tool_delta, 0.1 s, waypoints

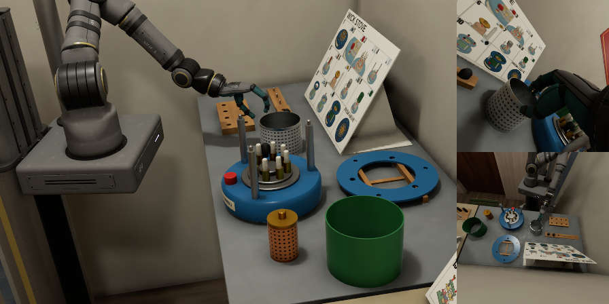R 15 625 1411, 47 87 -13, 83 -49 -27, 31, tips 12 17 104, 20 61 105, 5 62 105. Base. Camera 734, -5 46 89, 99 10 0

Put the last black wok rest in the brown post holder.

R500502497501499500501t500499500i500501500m500501500 B499500499
